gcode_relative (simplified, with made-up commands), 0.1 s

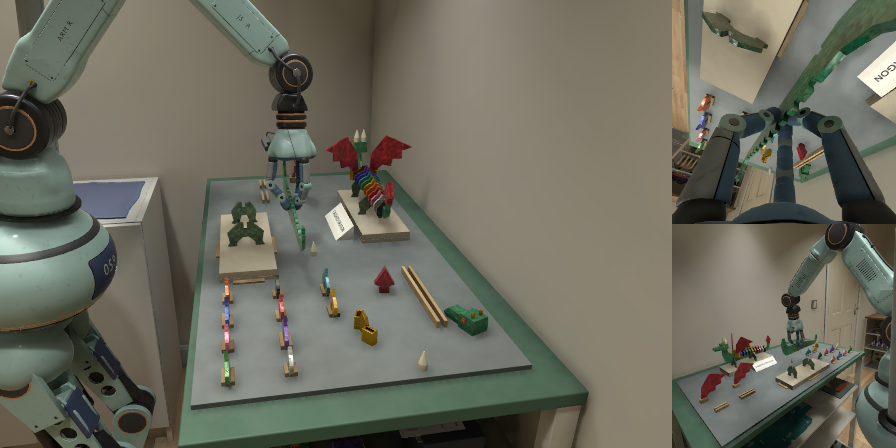R 479 -26 131, -1 -18 -98, 100 8 -2, 2, tips 0 -12 146, 6 5 145, -5 4 145. Base. Camera 449 -1036 514, 11 91 -39, 99 -11 1

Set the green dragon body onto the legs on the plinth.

G91 G1 X-18.8 Y13.8 Z0.0 A0.0 B0.0 C0.0 S0.0
